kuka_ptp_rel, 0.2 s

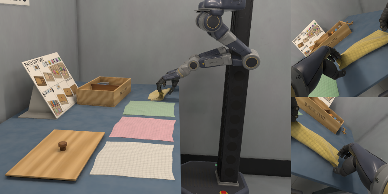R joints 1 -49 -21 120 -51 -27 46, 283 -112 37, 26 3 -97, 97 -6 25, 45, tips 15 17 125, 21 77 126, 4 77 125, -13 77 122, -28 79 109. L joints 10 -47 -20 123 -9 -28 -4, 301 100 53, 24 -7 -97, -96 14 -24, 45, tips 15 -17 125, 21 -77 125, 4 -77 125, -13 -77 122, -27 -79 109. Torso joints 636. Base. Camera 247 1848 475, 9 -96 -26, -99 -10 2

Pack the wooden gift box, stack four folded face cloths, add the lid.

R: PTP_REL {A1 -0.45, A2 -0.02, A3 -0.08, A4 0.89, A5 0.60, A6 -0.82, A7 -0.57}
R: GRIP(44.8)
L: PTP_REL {A1 -7.48, A2 5.54, A3 4.08, A4 1.56, A5 6.16, A6 -7.88, A7 -3.79}
L: GRIP(44.8)
